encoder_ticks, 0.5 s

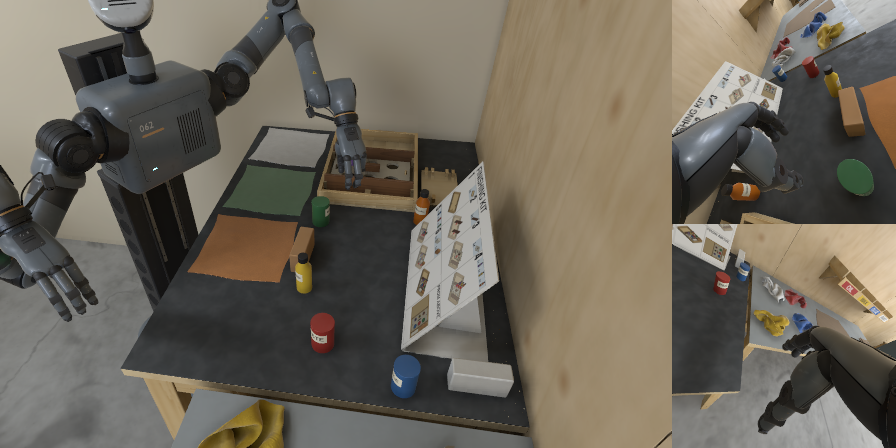R joints -5 36 58 133 -117 115 173, 337 -401 1067, 0 0 -100, 100 0 0, 96, tips 17 -13 122, 29 106 123, 6 107 125, -18 107 121. L joints 41 121 -48 142 101 -30 9, 453 287 1005, -1 -1 -100, -85 53 0, 62, tips 17 -7 124, 27 -86 125, 6 -86 125, -13 -40 67. Torso joints 640. Base. Camera 1054 -528 1679, -47 61 -64, 78 62 1
1991,2457,2711,3562,715,3361,4012,96,17,-13,122,29,106,123,6,107,125,-18,107,121,2513,3429,1502,3658,3195,1706,2153,62,17,-7,124,27,-86,125,6,-86,125,-13,-40,67,640,0,0,2048

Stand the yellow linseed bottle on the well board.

1991,2456,2711,3561,715,3360,4011,96,17,-13,122,29,106,124,6,107,125,-18,107,121,2523,3079,1551,3649,2794,1432,2551,62,17,-7,124,27,-86,125,6,-86,125,-13,-40,67,640,0,0,2048
